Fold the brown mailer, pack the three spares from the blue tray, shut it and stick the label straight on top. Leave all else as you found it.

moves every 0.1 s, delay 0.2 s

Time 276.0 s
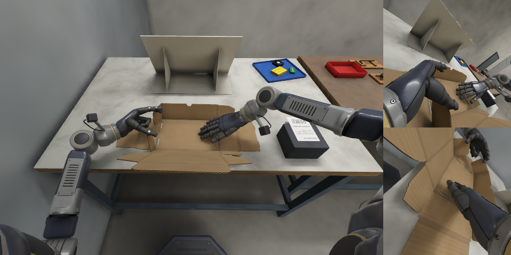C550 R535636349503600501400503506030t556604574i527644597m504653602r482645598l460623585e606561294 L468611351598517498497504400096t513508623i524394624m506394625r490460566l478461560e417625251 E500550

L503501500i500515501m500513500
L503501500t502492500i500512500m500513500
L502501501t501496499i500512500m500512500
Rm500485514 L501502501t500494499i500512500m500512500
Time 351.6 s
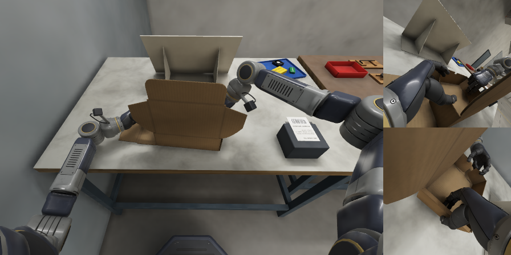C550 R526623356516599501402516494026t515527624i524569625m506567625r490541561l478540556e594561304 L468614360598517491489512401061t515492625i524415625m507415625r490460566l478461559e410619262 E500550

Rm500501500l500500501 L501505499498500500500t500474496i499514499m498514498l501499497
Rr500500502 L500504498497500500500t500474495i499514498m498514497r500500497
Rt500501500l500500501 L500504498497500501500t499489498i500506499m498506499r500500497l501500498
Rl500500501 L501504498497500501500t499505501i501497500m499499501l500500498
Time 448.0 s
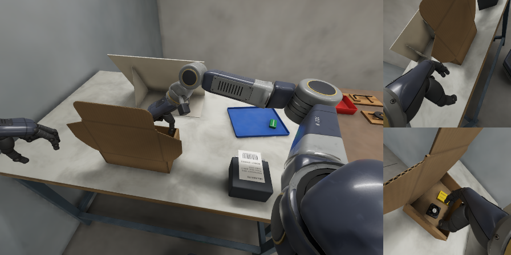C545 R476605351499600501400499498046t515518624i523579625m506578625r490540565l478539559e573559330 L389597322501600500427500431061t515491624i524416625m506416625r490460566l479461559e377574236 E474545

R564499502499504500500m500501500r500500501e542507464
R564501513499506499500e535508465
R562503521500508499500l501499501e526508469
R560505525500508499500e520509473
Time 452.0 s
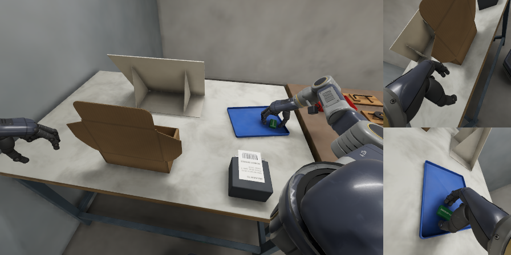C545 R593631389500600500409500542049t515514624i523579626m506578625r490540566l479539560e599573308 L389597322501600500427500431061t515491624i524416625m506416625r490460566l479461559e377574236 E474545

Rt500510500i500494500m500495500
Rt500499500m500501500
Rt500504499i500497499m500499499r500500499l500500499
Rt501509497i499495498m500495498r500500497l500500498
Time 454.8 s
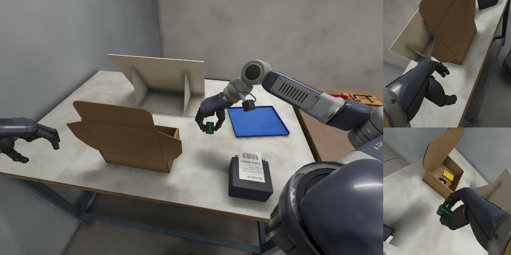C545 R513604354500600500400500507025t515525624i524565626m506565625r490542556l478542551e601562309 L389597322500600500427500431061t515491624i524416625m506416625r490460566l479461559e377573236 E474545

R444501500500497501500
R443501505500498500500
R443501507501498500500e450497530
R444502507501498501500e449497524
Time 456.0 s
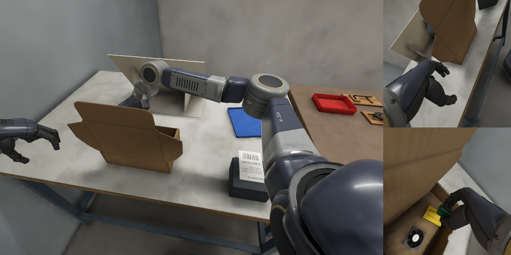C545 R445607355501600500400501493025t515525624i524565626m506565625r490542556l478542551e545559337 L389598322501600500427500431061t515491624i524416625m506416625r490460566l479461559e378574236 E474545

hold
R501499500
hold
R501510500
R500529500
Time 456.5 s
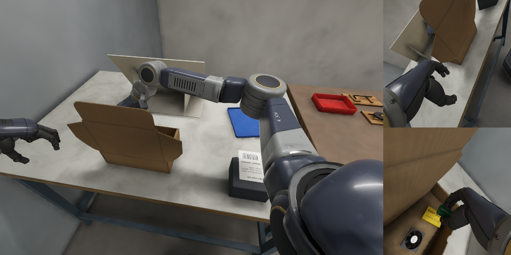C545 R445607355500600500400500494025t515525624i524565626m506565625r490542556l478542551e545559337 L389598322501600500427500431061t515491624i524416625m506416625r490460566l479461559e377574236 E474545

R500538500e498519499
R501532499
R501524499
R501521499
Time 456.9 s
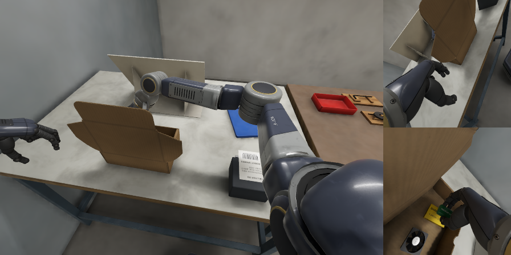C545 R445617355500600500400500494025t515525624i524565626m506565625r490542556l478542551e544564336 L389598322501600500427500431061t515491624i524416625m506416625r490460566l479461559e377574236 E474545

R501516499
R501507499
hold
R501500499
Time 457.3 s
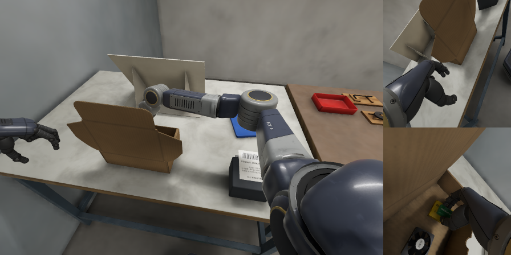C545 R445627355500600500400500493025t515525624i524565626m506565625r490542556l478542551e544570336 L389597322501600500427500431061t515491624i524416625m506416625r490460566l479461559e377574236 E474545

hold
Rt500507499i499496499m500496499
Rt500501500i500500501m500499500
Rt500499500i500502500m500502500
Rt500498500i500503500m500503500
Rt500497500i500505500m500504500
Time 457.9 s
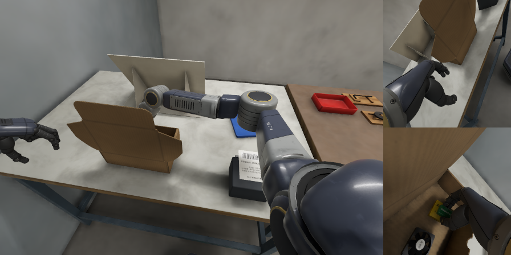C545 R445627355500600500400500494027t515524625i523565626m506566625r490542556l478542551e544570336 L389597322501600500427500431061t515491624i524416625m506416625r490460566l479461559e377574236 E474545

Rt500496500i500505500m500504500
Rt500498500i500505500
Ri500505500
hold
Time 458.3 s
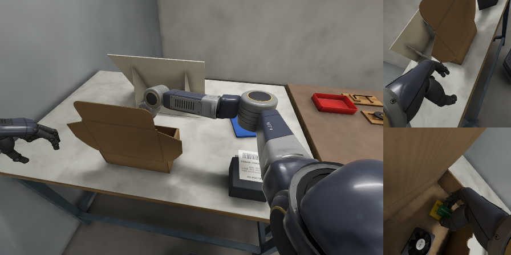C545 R445627355500600500400500493034t515520625i523569625m506570625r490542556l478542551e544570336 L389597322501600500427500431061t515491624i524416625m506416625r490460566l479461559e377574236 E474545

hold
R501495499i501502500m500501500
R501487499
R501478500t500501500m500501500r500499502l500499501e501487501
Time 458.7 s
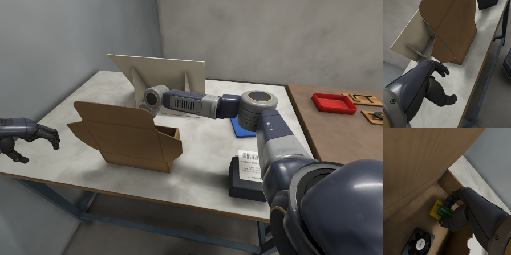C545 R445627355500600500400500493036t515520625i523572625m506571625r490542556l478542551e544570336 L389597322501600500427500431061t515491624i524416625m506416625r490460566l479461559e377574236 E474545

R500471499i500499500m500501500r500499506l501498505e498482502
R501467499r500499506l500499503e500484501
R501465499l501498505e498485501
R501471500r500500502l501499504e497485501
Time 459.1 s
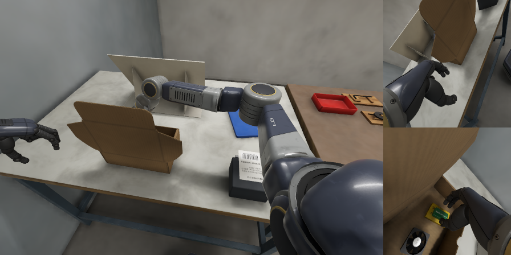C545 R445617355500600500400500493037t515521625i524573625m506572625r490541560l478540554e545565336 L389598322501600500427500431061t515491624i524416625m506416625r490460566l479461559e377574236 E474545

R500486499r500500502l501499504
Rr500500502
Rr500500502
Rr500500502l500500501
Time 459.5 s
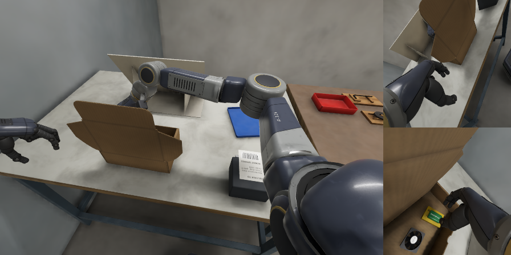C545 R445608355500600500400500494036t515521625i524572625m506572625r490541564l479539559e545559337 L389597322501600500427500431061t515491624i524416625m506416625r490460566l479461559e377574236 E474545

hold
R502499500
hold
R502500499
R502500499
hold
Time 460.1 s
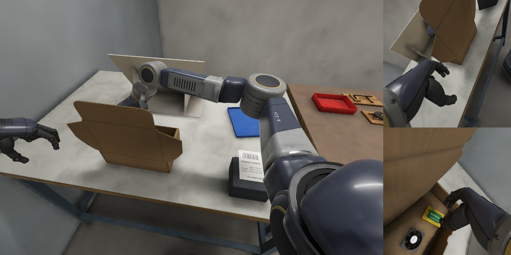C545 R445608355500600500400500493036t515521625i524572625m506572625r490541566l478539560e545559337 L389597322501600500427500431061t515491624i524416625m506416625r490460566l479461559e377574236 E474545

hold
R517498497500501500500t500505500i500496500m500496500
R536497494t501506499i500498500m500498500
R552496492500502501500t501516497i499493499m500493498r500500498l501500498e551499492
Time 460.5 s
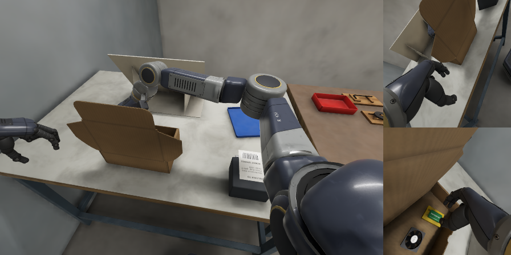C545 R446608355500600500400500494036t515521625i524572625m506572625r490541566l478539560e545559337 L389597322501600500427500431061t515491624i524416625m506416625r490460566l479461559e377574236 E474545

R562496490500502501500t500503500i500499500m500498500r500499500l501500500e558499486
R566495490500502500500t501510498i499494499m500494499r500500499l500500498e558500480
R565495490499502499500t500493501i500501500m500501501r500500501l500500501e556501475
R565496490499503499500t500494501r500500501e554503469
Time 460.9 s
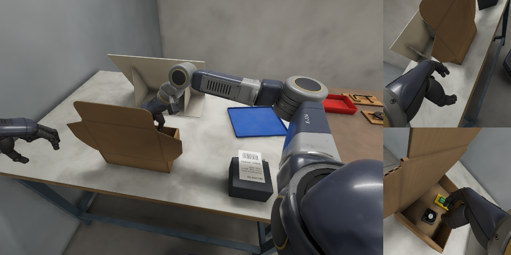C545 R473606351499600501400499497020t515531623i523567625m506566625r490540565l479539559e573559330 L389597322501600500427500431061t515491624i524416625m506416625r490460566l479461559e377574236 E474545

R565497491499505500500e550504464
R563500499499513500500i500501501e547504459
R562504507500522500500e541503456
R560508512500527500500e537498454
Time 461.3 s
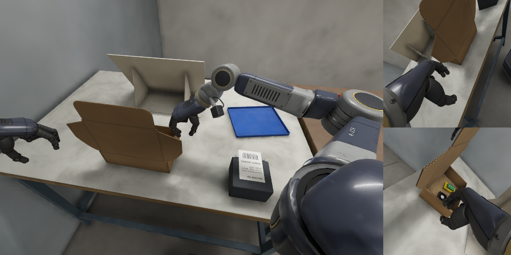C545 R501605349499600500400499509027t515526624i523568625m506567625r490540566l479539560e596561314 L389598322501600500427500431061t515491624i524416625m506416625r490460566l479461559e377574236 E474545

R558509515500530500500
R558508516500532500500
R558508516500532500500e519494460
R557508516501532500500e514491464
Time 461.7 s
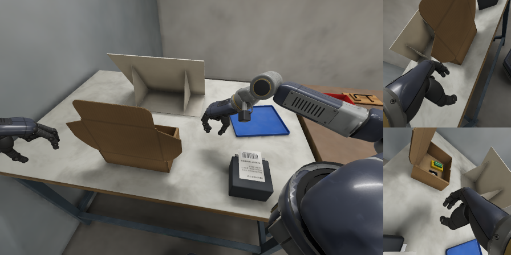C545 R524607355499600501411498546027t515526624i523568626m506567625r490540566l479539560e608559298 L389597322501600500427500431061t515491624i524416625m506416625r490460566l479461559e377573236 E474545

R557508515501531500500e509493470
R557509515500531500500e507494474
R557508516501532500500
R557508516501532500500
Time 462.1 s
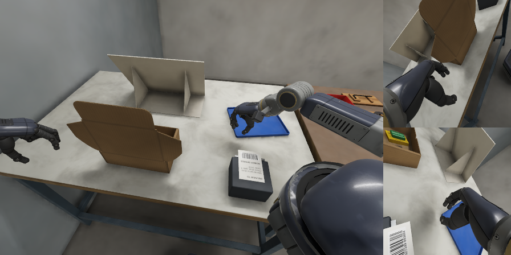C545 R552612363498600502448498586027t515526624i523568626m506567625r490540566l479539560e615557278 L389597322501600500427500431061t515491624i524416625m506416625r490460566l479461559e377573236 E474545

R555508515501530500500e501497492
R541505511500522499500
R523503505500513499500
R509501502
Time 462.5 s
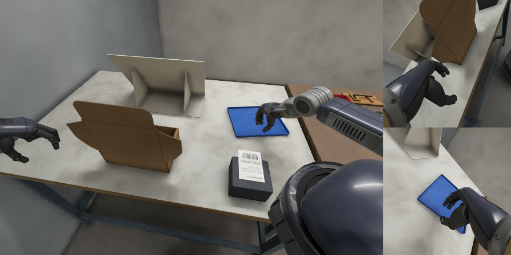C545 R575616370499600503489497599027t515526624i523568626m506567625r490540566l479539560e616556273 L389597322500600500427500431061t515491624i524416625m506416625r490460566l479461559e377574236 E474545

R502500500500502500500
R500499499
hold
hold
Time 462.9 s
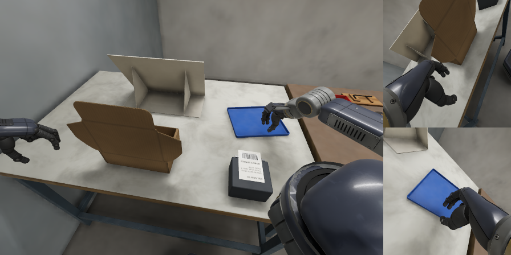C545 R578617370499600503494497600027t515526624i523568626m506567625r490540566l479539560e616556273 L389598322501600500427500431061t515491624i524416625m506416625r490460566l479461559e377574236 E474545

hold
R499499499
R498499499
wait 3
R499513500t500503500i500498500m500499500
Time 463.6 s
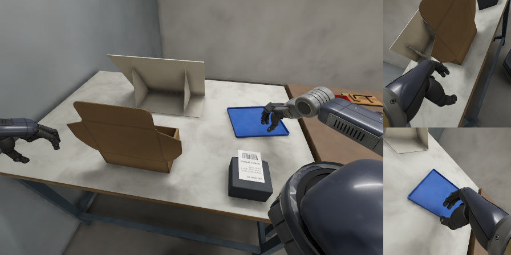C545 R577617370499600503494497600027t515526624i523568626m506567625r490540566l479539560e616556273 L389598322500600500427500431061t515491624i524416625m506416625r490460566l479461559e377574236 E474545

R499526501t501510498i500494499m500496499r500500499l500500499
R499526500t500504499i500497499m500499499r500501500l501500500e499512505
R499519499t500509498i500495499m500495499r500500498l500500498
R500515499t499499500i500499500m500500501r500500501l500500501
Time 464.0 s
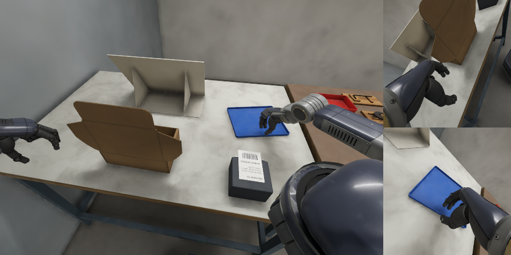C545 R577624371499600503494497600019t516531624i523564625m506565625r490540566l479539559e616560274 L389598322501600500427500431061t515491624i524416625m506416625r490460566l479461559e377574236 E474545

R500514499t500504499i500497500m500497500r500500499l500500499
R500509499t500494502i500502501m500501501r500500501l500500501
hold
hold
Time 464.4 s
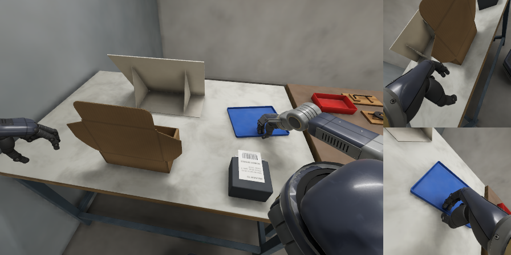C545 R577631371499600503494497600013t515534623i523562625m506563625r490540565l478539559e616564275 L389597322501600500427500431061t515491624i524416625m506416625r490460566l479461559e377574236 E474545

hold
Rt500506500i500495500m500496500
Ri500494500m500495500
Rt500507500i500494500m500495500
Rt500506500i500494500m500495500
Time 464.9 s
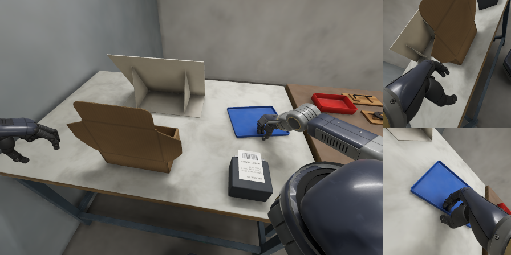C545 R577631371499600503494497600019t515530625i523563626m506564625r490540566l478539560e616564275 L389597322501600500427500431061t515491624i524416625m506416625r490460566l479461559e377574236 E474545

Rt500505500i500494500m500495500
Rt500506500i500493500m500495500
Rt500505499i500499499m500495499
Ri499496498m500498499
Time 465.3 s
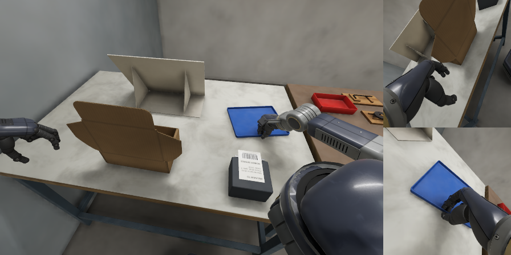C545 R577631371499600503494497600003t515538625i524556626m506557626r490540566l478539560e616564275 L389597322501600500427500431061t515491624i524416625m506416625r490460566l479461559e377574236 E474545

Rt501512495i498492496m500496497r500500498l501500498
R501499502t502519493i498489496m500493496r500500497
R502499505t502521491i497488495m499491495l501501497
R504499511r500500497
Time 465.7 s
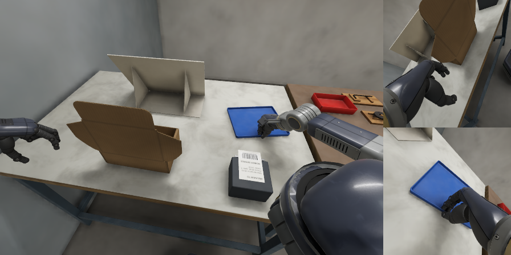C545 R577631371499600503494497600000t515540625i524554626m506555625r490540565l478539559e616564275 L389597322501600500427500431061t515491624i524416625m506416625r490460566l479461559e377574236 E474545

R507499517r500500497l501500498
R508499523i498489496l500500498
R510499527r500500497l500500498e494500522
R512499531e492501525
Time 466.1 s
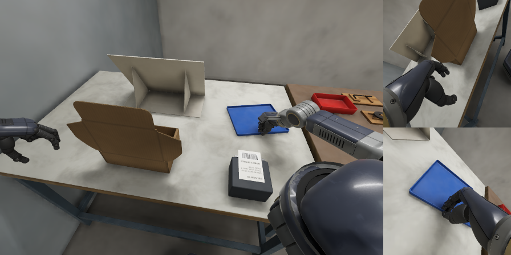C545 R579631376499600503494497600000t515541624i523553625m505554625r490540562l479540556e615565279 L389597322500600500427500431061t515491624i524416625m506416625r490460566l479461559e377574236 E474545

R514499533501499499500r500501497l500501498e491502525
R514499535
R514499536
R513499536r500501498l500501498
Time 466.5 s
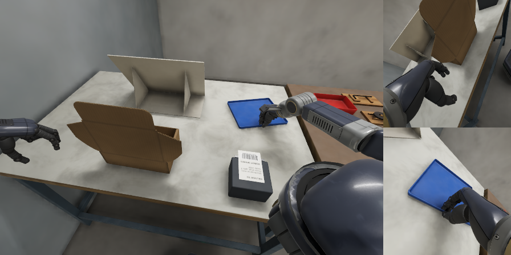C545 R584631389499600503493497600000t515541624i524553626m505554625r490540559l479540554e612566289 L389598322500600500427500431061t515491624i524416625m506416625r490460566l479461559e377574236 E474545

R513499535
R512499532
R511499528501500500500r499502499
R510499523
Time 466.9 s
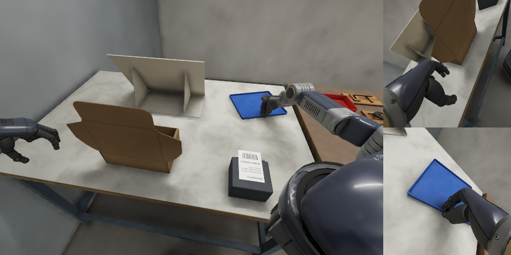C545 R590631406500600503493497600000t515541624i524552626m505554625r490541556l478541551e605569302 L389597322500600500427500431061t515491624i524416625m506416625r490460566l479461559e377574236 E474545

R508499518
R505499512500500499500
R503499507
R501499503
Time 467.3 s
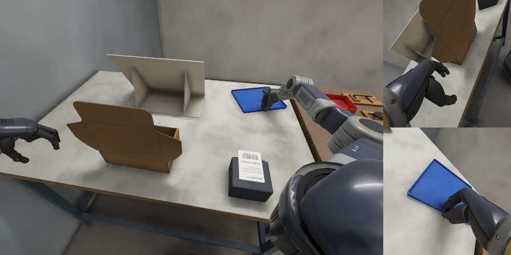C545 R594631417499600503492497600000t515541624i524552626m505554625r490543556l478542551e596572312 L389597322500600500427500431061t515491624i524416625m506416625r490460566l479461559e377574236 E474545

hold
R500499499
hold
Rt503516494i498492497m500494497
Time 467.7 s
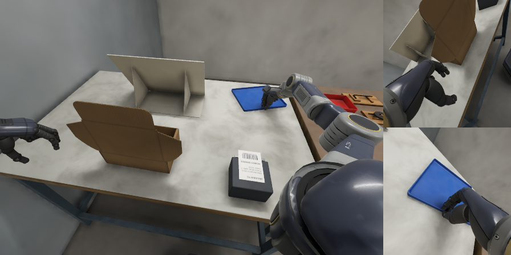C545 R595631419500600503492497600000t515541624i524552626m505554625r490543556l478542551e594572314 L389597322500600500427500431061t515491624i524416625m506416625r490460566l479461559e377574236 E474545

Rt501505498i499497499m500498499
Rt500499500i500501500m500501500
Rt500498500i500502500m500502500
Rt500497500i500504500m500503500
Rt500496500i500505500m500504500
Rt500488500i500514500m500512500r500498504l500498504
Rt500481500i500520499m500519500r500499504l500499503
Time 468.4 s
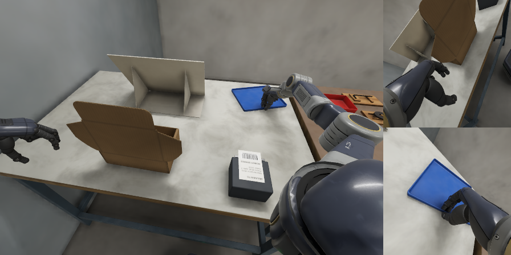C545 R595631419500600503492497600004t514537624i523555626m505557625r490543556l478542551e594572314 L389597322500600500427500431061t515491624i524416625m506416625r490460566l479461559e377574236 E474545

Rt500476500i499531498m500521501r500498507l501498506
Rt500482500i500521499m501517500r500500504
Ri500509500r500500504l500500503
Rr500500502l500500502
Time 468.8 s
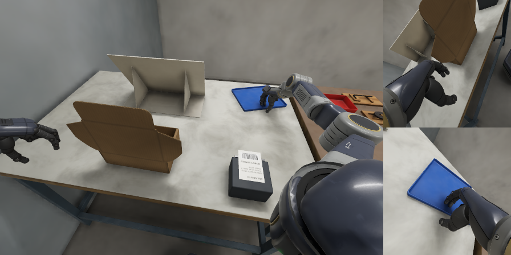C545 R595631419500600503492497600049t514516625i523582625m506578626r490541561l478540556e594572314 L389597322500600500427500431061t515491624i524416625m506416625r490460566l479461559e377574236 E474545

Rr500500502
hold
R500496499r500499501l501500501
R500482499r500499501e501490502
R498467498500499500500e504481500
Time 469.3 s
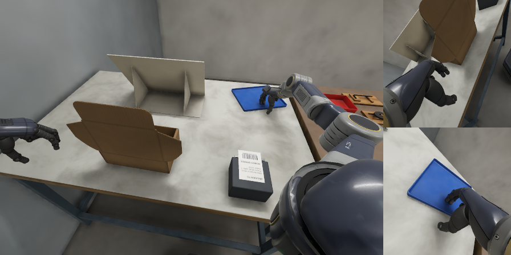C545 R595631419500600503492497600060t514509625i523585625m506585625r490541565l478539559e594572314 L389597322500600500427500431061t515491624i524416625m506416625r490460566l479461559e377574236 E474545

R489458492500495501500r500500501e509477494
R478457484501490501500
R464469475501484500500
R452484468500478501500
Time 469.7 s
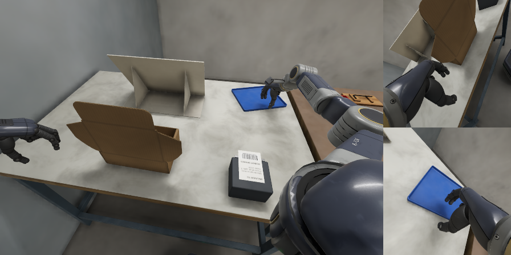C545 R593620418499600503489497599060t514509625i523585625m506585625r490540566l479539559e597565312 L389598322500600500427500431061t515491624i524416625m506416625r490460566l479461559e377574236 E474545

R447490466500476501500e511503484
R446491466501476501500e508501489
R446491465501475501500e505504492
R446490465500475502500e502505496
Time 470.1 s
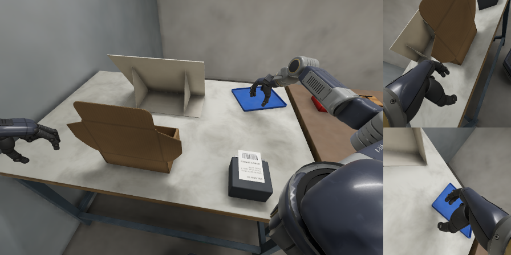C545 R574610406498600504461495592060t514509625i523585625m506585625r490540566l479539560e603563304 L389598322501600500427500431061t515491624i524416625m506416625r490460566l479461559e377574236 E474545

R446490466500476502500e499504501
R446491466500476501500e497503504
R446491466500475501500e495503507
R446491466501475502500e492505511
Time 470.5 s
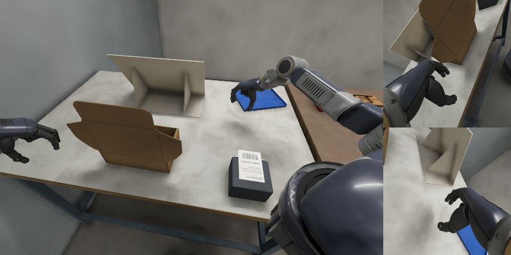C545 R550606391495600504430494571060t514509625i523585625m506585625r490540566l479539560e605564302 L389597322500600500427500431061t515491624i524416625m506416625r490460566l479461559e377574236 E474545

R447491466501476502500e488504516
R449491467500477501500e488501516
R463493475500483501500
R479496485500490500500
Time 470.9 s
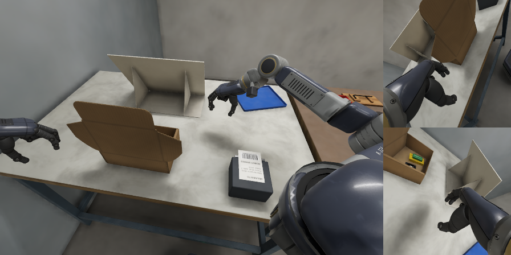C545 R526603376492600503409492541060t514509625i523585625m506585625r490540566l479539560e602565306 L389598322501600500427500431061t515491624i524416625m506416625r490460566l479461559e377574236 E474545

R491498493
R498499498500499501500
hold
hold
